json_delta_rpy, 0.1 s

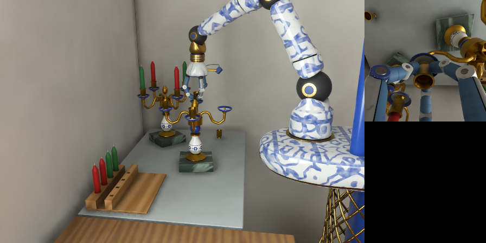R 491 -179 1062, 4 -2 -100, 48 88 0, 19, tips 0 -19 144, 14 6 142, -15 10 143. Base. Camera 258 1178 1395, 21 -93 -30, -98 -21 -3

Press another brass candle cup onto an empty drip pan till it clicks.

{"arm": {"position": {"x": 0.0, "y": 0.5, "z": 1.3}, "rotation": {"roll": -0.6, "pitch": -0.2, "yaw": 0.0}, "grip": 0.18}}
